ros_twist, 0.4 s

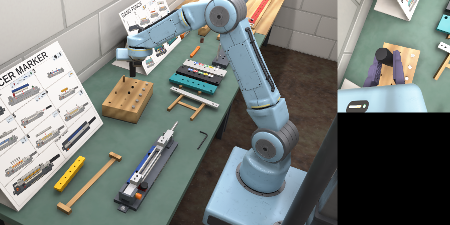R 649 -178 1036, 40 -59 -70, -83 -55 -1, 24. Base. Camera 85 862 1717, 28 -73 -62, -90 -42 9

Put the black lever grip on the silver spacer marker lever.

twist: {linear: {x: -0.217, y: 0.022, z: -0.102}, angular: {x: 1.13, y: 0.55, z: -0.52}}
gripper: {position: 0.000}
cmd_vel: {linear: {x: 0.000, y: 0.000}, angular: {z: 0.000}}
